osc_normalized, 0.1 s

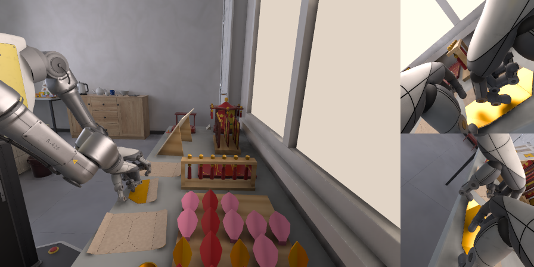R 512 157 8, 18 2 -98, -23 97 -2, 26, tips 15 21 122, 17 80 123, 7 47 80, -11 44 72. L 486 247 27, 30 16 -94, -84 -43 -35, 31, tips 14 -17 124, 17 -80 123, 7 -47 80, -11 -44 71. Base. Camera 975 -334 412, -37 89 -27, 92 38 2

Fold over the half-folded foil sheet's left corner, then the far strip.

[0.000, 0.000, 0.000, 0.000, 0.000, 0.000, 0.46, 0.000, 0.000, 0.000, 0.000, 0.000, 0.000, 0.000, 0.000, 0.000, 0.000, 0.000, 0.000, -0.023, -0.007, -0.007, -0.009, 0.022, -0.002, 0.52, 0.000, 0.000, 0.000, 0.000, 0.000, 0.000, 0.000, 0.000, 0.000, 0.000, 0.000, 0.000, 0.000, 0.000, 0.000]
